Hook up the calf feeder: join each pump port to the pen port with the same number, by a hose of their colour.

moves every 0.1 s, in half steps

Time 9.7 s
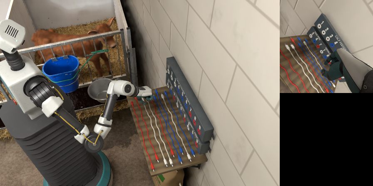C548 R501780483517598493582490557008t515529624i516562625m506543574r490540566l478539560e431777419

R533598474484532503500
R534592466478528503500m500500501
R536588460476526501500r500499500
R539582450474524497500
R539578442470522494500
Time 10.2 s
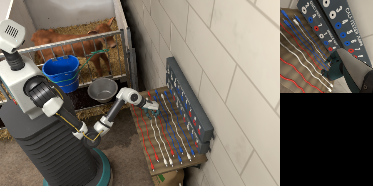C548 R510803472512595471593500537010t515529624i515565625m506543575r490540566l478539560e423789434

R542568432468518492500
R544558428468514490500
R546548420469512488500
R546540416467508488500
R547530412467506488500
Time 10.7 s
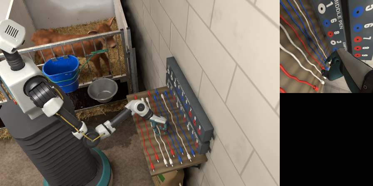C548 R521817452514583445596502527010t515529624i515565625m506543575r490540566l478539560e422790435

R545524412469504488500
R536514424475502489500
R527508439480500491500
R518502459486498495500
R509498472492498498500
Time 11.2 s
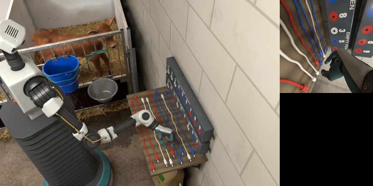C548 R529820436518570431597500526010t515529624i515565625m506543575r490540566l478539560e424788431

R503496488496500498500
hold
hold
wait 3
R498494502
R496492502
